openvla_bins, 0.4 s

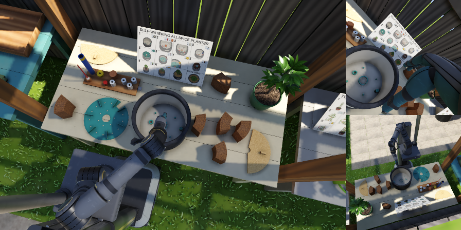R -53 53 996, 0 28 96, 23 -93 27, 81, tips 13 -10 103, 18 89 104, 3 90 105. Base. Camera 1395, 0 -28 -96

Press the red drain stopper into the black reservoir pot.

127 128 128 128 128 128 255 128 128 128 128 128 128 128 128 128 118 196 129
